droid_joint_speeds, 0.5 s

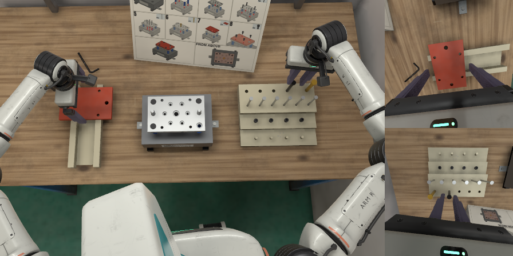R joints 91 55 -95 72 -88 87 -149, 536 -412 134, -1 0 -100, 23 97 -1, 27. L joints 83 35 -94 68 -92 80 -62, 573 256 64, 0 0 -100, -100 10 0, 128. Torso joints 382. Base. Camera 178 -46 1104, 25 -3 -97, -12 -99 1

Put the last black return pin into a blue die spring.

[-0.06, -0.01, -0.01, -0.01, -0.02, -0.07, 0.00, 0.91, 0.00, 0.00, 0.00, 0.00, 0.00, 0.00, 0.00, 0.00, 0.000, 0.000, 0.000, 0.000]
